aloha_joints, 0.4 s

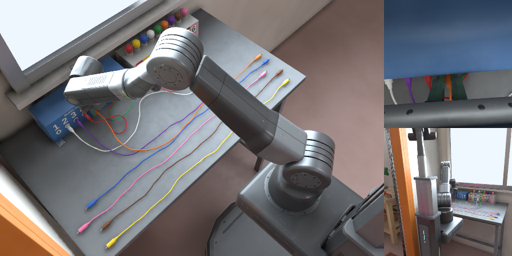R joints -28 60 59 -6 53 30, 699 240 848, 17 0 -99, 1 -100 0, 11. Torso joints 443. Base. Camera -32 518 1847, 38 -38 -84, -71 -71 0
[-0.480, 1.050, 1.024, -0.099, 0.917, 0.529, 0.10, 0.443, 0.000, 0.000, 0.000]

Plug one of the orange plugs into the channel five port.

[-0.470, 1.079, 0.962, -0.097, 0.947, 0.516, 0.00, 0.443, 0.000, 0.000, 0.000]
